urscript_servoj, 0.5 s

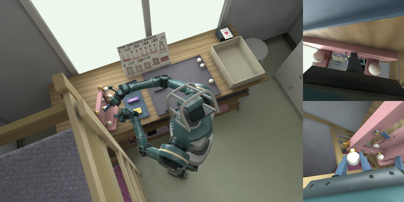R joints 62 13 -54 77 67 -49 42, 621 75 283, 45 74 -49, 28 -64 -71, 34. L joints 38 -1 -56 59 -23 -61 -103, 628 34 37, 81 18 -56, -22 98 -1, 0. Torso joints 422. Base. Camera -21 467 1800, 22 -35 -91, -90 -43 -6
servoj([1.0792, 0.2338, -0.9437, 1.3396, 1.1608, -0.8509, 0.7393]) # right
rq_move(176) # right
servoj([0.6645, -0.0200, -0.9799, 1.0347, -0.4042, -1.0729, -1.8008]) # left
rq_move(255) # left
set_torso([0.422])
set_base([0.000, 0.000, 0.0000])

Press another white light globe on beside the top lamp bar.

servoj([1.0832, 0.2257, -0.9432, 1.3154, 1.1732, -0.8524, 0.7244]) # right
rq_move(255) # right
servoj([0.6672, -0.0576, -0.9941, 0.8926, -0.4376, -0.9917, -1.7266]) # left
rq_move(254) # left
set_torso([0.420])
